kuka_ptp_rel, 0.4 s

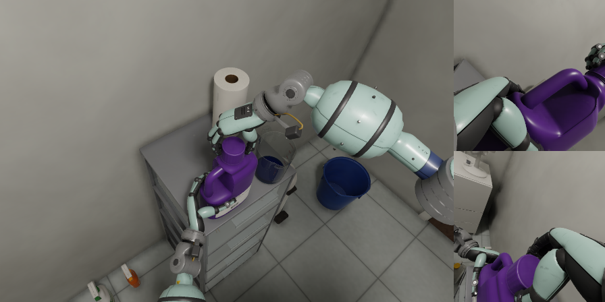R joints 94 -15 -84 51 108 -64 -33, 519 267 274, 2 1 -100, -9 100 1, 51, tips 15 11 124, 24 77 125, 6 76 125, -10 44 55. L joints -17 11 10 107 -39 15 141, 503 285 106, 72 -68 11, -67 -73 -14, 83, tips 15 3 125, 20 -96 125, 4 -94 126, -13 -93 122. Torso joints 501. Camera 102 260 838, 59 2 -81, 13 -99 6

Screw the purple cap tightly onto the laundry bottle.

R: PTP_REL {A1 -0.13, A2 -0.10, A3 0.02, A4 -0.31, A5 0.01, A6 -0.04, A7 -0.25}
R: GRIP(36.4)
L: PTP_REL {A1 -0.03, A2 0.04, A3 0.03, A4 -0.60, A5 -0.12, A6 0.32, A7 -0.47}
L: GRIP(68.5)
